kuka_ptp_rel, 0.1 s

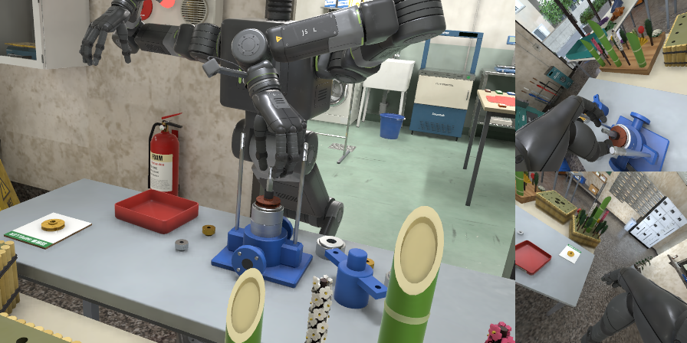R joints 115 96 -71 140 -86 91 -136, 291 -340 323, 0 0 -100, 100 0 0, 96, tips 15 -12 123, 21 106 124, 4 106 125, -13 107 122, -28 104 102. L joints 120 39 -119 112 79 -97 134, 462 248 198, 0 0 -100, -40 -92 0, 30, tips 15 -23 125, 23 -69 126, 6 -68 125, -10 -40 66, -21 -39 60. Torso joints 275. Base. Camera 1181 615 455, -83 -46 -31, -50 86 7

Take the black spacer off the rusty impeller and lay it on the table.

L: PTP_REL {A1 -1.05, A2 -0.07, A3 -0.37, A4 0.12, A5 -0.93, A6 0.54, A7 0.74}
L: GRIP(22.8)
L: SET_thumb({thumb_x -1.0, thumb_y 6.4, thumb_z 1.0})
L: SET_index({index_x 0.0, index_y -2.9, index_z 0.8})
L: SET_middle({middle_x 0.0, middle_y -3.4, middle_z 1.0})
L: SET_ring({ring_x -1.0, ring_y 0.0, ring_z 2.0})
L: SET_little({little_x 0.0, little_y 0.0, little_z 2.0})
